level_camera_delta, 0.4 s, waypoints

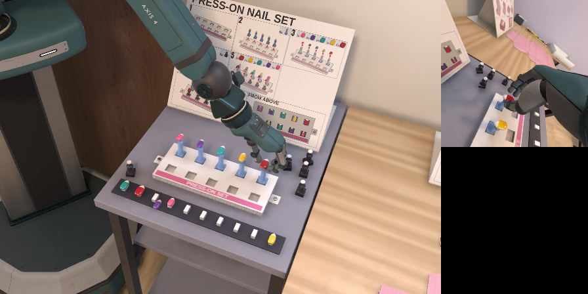R 116 759 695, 7 99 11, 86 -1 -51, 18, tips 15 30 124, 24 63 125, 6 64 125. Base. Camera 828, 2 72 70, 100 -2 0

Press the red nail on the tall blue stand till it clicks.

R503491501494490503500t500500500i500500500m500500500
